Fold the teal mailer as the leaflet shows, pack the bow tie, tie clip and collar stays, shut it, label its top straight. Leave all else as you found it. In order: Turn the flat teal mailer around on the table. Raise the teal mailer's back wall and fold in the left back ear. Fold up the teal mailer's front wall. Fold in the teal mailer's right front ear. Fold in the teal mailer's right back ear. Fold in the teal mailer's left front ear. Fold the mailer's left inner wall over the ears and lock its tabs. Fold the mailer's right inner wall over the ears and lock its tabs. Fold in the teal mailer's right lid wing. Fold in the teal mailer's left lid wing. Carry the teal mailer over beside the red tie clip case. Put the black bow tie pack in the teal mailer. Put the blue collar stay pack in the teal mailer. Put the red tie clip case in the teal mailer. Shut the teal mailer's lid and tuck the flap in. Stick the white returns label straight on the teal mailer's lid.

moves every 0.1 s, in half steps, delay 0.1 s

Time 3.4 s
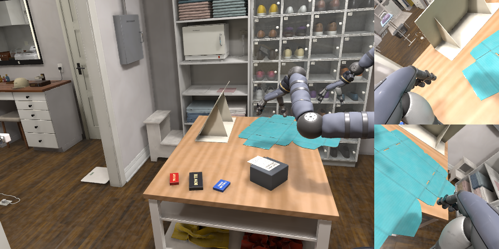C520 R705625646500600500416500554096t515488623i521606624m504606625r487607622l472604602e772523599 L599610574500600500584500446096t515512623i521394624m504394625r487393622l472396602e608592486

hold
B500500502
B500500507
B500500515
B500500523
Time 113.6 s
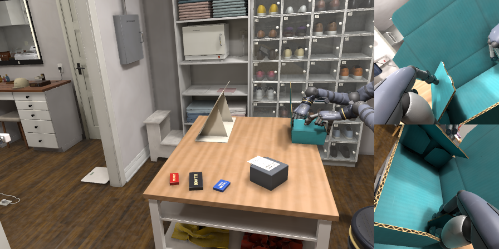C520 R665662651482598497435486425000t513540623i520552626m505553624r487553621l473553609e761637687 L666644600462589526584545468096t515516622i522407627m506394626r490460566l479461560e696613499

L483516513493532487500t499493502i501496499
L485518515491530483500t498493502i502496499
L485520515487526481500t496493502i502496499
L487522513486522479500t495493502
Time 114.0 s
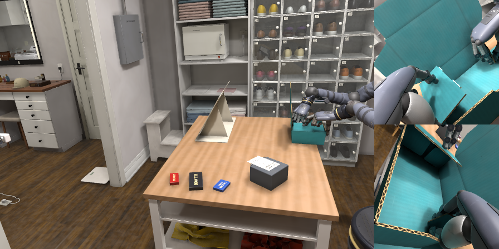C520 R665662651482598497435486425000t513540623i520552626m505553624r487553621l473553609e761637687 L666646602478594527579534448096t518515622i522403626m506394626r490460566l479461560e696607495

L489518507482518477500t495493502
L496512502476514478500t495493502i502500500e481458517
L500504496475516482500t495495501i500495499m501501500e483454517
L501496492477520486500i500494498
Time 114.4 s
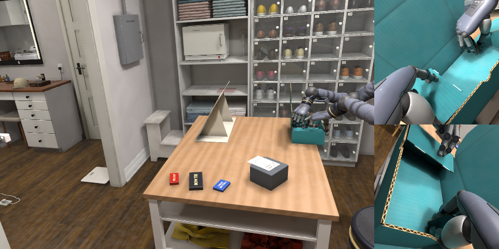C520 R665662651483598497435486425000t513540623i520552626m505553624r487553621l473553609e761637687 L667648602495599515575513436096t515509624i524401626m506391625r490460566l479461560e692600498

L495498492483526493500t497500499i499494498m501503500
L486502493488530497500t499501499m500504501
L483506493490534499500t500502499m500504501
L482506495492536501500t502504499m500504501
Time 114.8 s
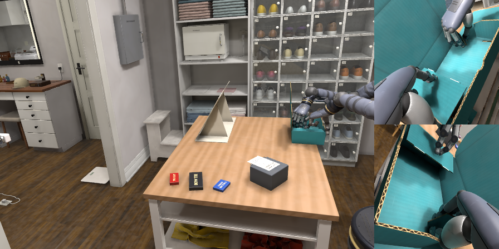C520 R665662651483598497435486425000t513540623i520552626m505553624r487553621l473553609e761637687 L667646599500600504561503421096t512508624i523398625m507392625r490460566l479461560e691593498

L480506494494534502500t503504500m500504501
L480504494494534502500m500504501
L480504494494536502500
L482506495494534502500
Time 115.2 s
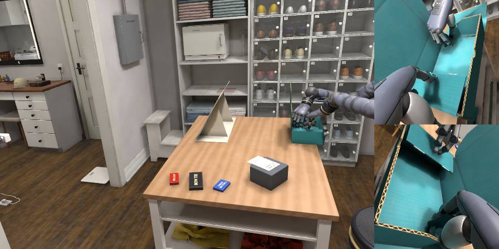C520 R665662651483598497435486425000t513540623i520552626m505553624r487553621l473553609e761637687 L664646597498600499538500408096t515512623i523398625m506394625r490460566l479461560e691591497

L484506497494530502500
L486506497494524502500
L488508499496516500500
hold
